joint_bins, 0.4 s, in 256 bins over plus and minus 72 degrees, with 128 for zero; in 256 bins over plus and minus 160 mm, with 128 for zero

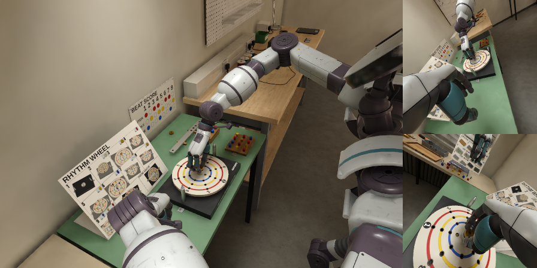R joints 127 36 -120 104 110 -31 -26, 679 -8 100, -1 -1 -100, 21 98 -1, 17, tips 22 41 152, 34 79 154, 9 78 154. L joints 97 83 -70 112 112 -62 -43, 597 388 215, 1 0 -100, -42 91 0, 42, tips 22 -27 153, 34 -89 154, 9 -89 154. Torso joints 445. Base. Camera 246 748 923, 39 -70 -60, -89 -46 -4

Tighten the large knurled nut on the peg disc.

144 121 107 137 86 145 200 3 128 127 128 128 128 128 128 128 128 128 128 128 128 128 128 128 91 128 128 128 128 128 128 128 128 128 128 128 128 128
